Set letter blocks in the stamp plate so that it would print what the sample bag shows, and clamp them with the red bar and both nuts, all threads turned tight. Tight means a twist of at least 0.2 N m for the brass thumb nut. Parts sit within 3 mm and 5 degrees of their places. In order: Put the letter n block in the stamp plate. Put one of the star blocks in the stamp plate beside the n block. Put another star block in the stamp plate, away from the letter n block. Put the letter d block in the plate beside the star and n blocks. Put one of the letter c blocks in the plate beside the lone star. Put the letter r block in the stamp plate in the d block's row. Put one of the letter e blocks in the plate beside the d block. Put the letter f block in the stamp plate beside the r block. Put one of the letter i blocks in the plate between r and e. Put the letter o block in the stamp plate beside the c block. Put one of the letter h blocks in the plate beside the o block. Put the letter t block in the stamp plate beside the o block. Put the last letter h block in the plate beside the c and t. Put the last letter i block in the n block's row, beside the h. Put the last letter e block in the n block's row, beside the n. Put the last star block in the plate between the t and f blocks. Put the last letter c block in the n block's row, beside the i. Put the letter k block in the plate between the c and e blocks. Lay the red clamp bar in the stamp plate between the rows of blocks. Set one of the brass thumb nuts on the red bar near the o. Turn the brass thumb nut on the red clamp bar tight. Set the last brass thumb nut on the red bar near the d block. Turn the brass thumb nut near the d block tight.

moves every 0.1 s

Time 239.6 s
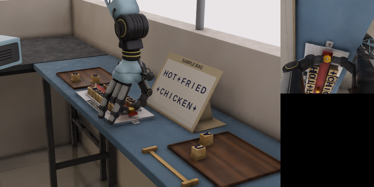C519 R498625573499600499423499436021t500477658i530601674m500521660r470597675e445467625

Rt500497500m500502500
Rt500494500i500511493m500505500r500508496
Rt500494500i500517488m500505499r500515492
Rt500497500i500514490r500517490
Rt500500501i500515488m500501500r500516489
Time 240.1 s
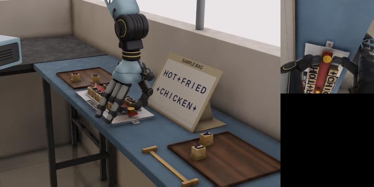C519 R498625573499600499423499436031t500472658i530612668m500526660r470609669e445468625

R500497500t500501500i500512490r500513490
R500493500m500499500r500510492
R500484500
R500478500t500499500m500501500r500504497
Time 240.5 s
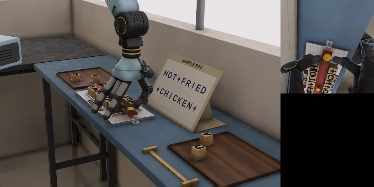C519 R498621573499600499423499436030t500472658i530620661m500525660r470622659e443465625

R500479501500495500500t500497500i500505496m500503500
R501483502500488500500
R501484503499477500500i500505496e489485495
R500481504499467500500i500502498e487480491
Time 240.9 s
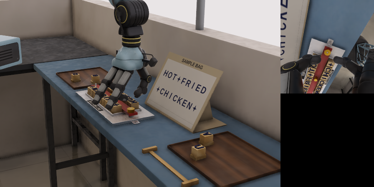C519 R499613573500600499436499423035t500470658i530624658m500528660r470624657e438458622

R499478506500459499500e486475485
R499477507500455499500i500501499e485471480
R499478509499453499500
R498479511500453499500
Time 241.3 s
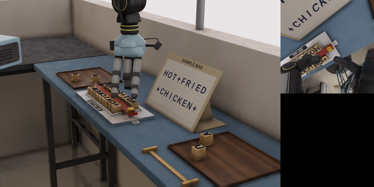C519 R498604576502600498497498400035t500469658i530623659m500528660r470624657e432446614

R498481513500453500500
R498482514500453500500
R498484517501453500500
R497485518501454499500
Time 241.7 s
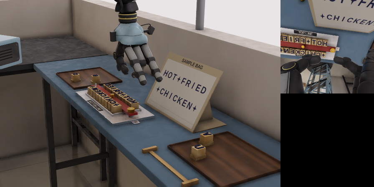C519 R497596583504600501563498422036t500469658i530623658m500528660r470624657e427435602

R497488519501454499500e493485478
R497491521501453500500e496489481
R497493523502453501500e500492482
R498495523502454501500e503493483
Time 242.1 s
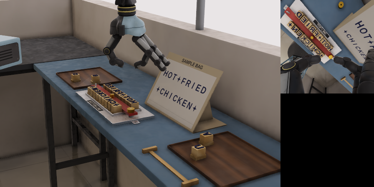C519 R496591592503600505598498482036t500469658i530623658m500528660r470624657e425430594

R498497523502454500500e506496485
R498499524502453500500
R498501523502453501500
R499502523501454501500
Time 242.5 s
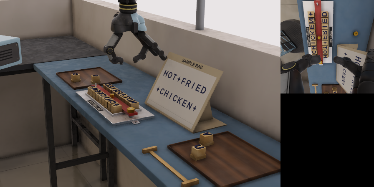C519 R495591602498600507586498551036t500469658i530623658m500528660r470624657e428429588

R499504523501454501500
R500505524501453501500
R500506523501453502500
R501507523501454502500
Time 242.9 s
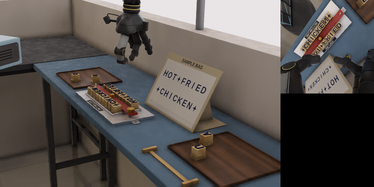C519 R494592611493600504540499592036t500469658i530623658m500528660r470624657e434432588

R502509523501454502500e515511506
R502509523501454501500
R503510522501453501500
R504510521500454501500
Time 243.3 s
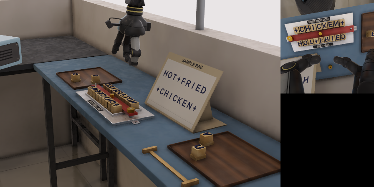C519 R495597622489599498463498593036t500469658i530623658m500528660r470624657e440437590

R505512521500457501500
R506512521500461501500
R507512519500471501500
R508513518500482500500
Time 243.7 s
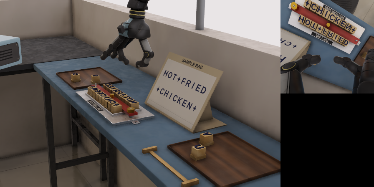C519 R498602630491599491418497558036t500469658i530623658m500528660r470624657e447443593

R510514518500491499500
R512514516
R514513513e509516513
R515513511
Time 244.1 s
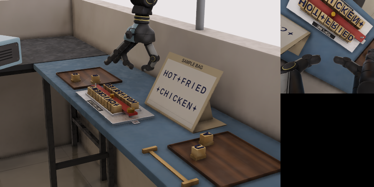C519 R503608637492599490414498551036t500469658i530623658m500528660r470624657e451450599

R517513510
R519512508
R520511505
R521510503
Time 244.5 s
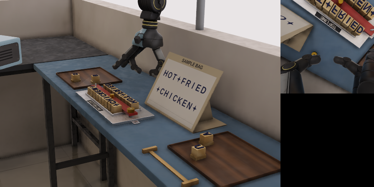C519 R511613641492599490414498551036t500469658i530623658m500528660r470624657e457457602

R521509501
R521509499500500500500
R521507497
R519506496
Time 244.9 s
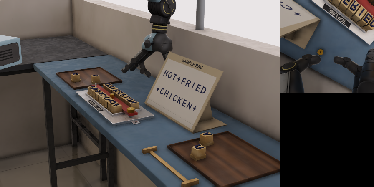C519 R520617640491599490414498551036t500469658i530623658m500528660r470624657e462463602

R515504497
R511504498
R507512498
R503522499
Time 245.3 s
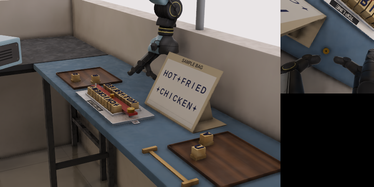C519 R525620639491599490414498551036t500469658i530623658m500528660r470624657e466467601

R500522500
R499515500
R500507500
hold
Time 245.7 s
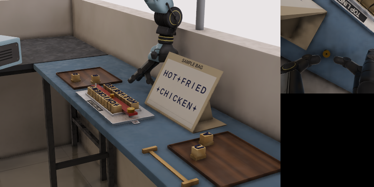C519 R525627639492599490414498551036t500469658i530623658m500528660r470624657e468472603

hold
hold
hold
hold
R499501499500501500500
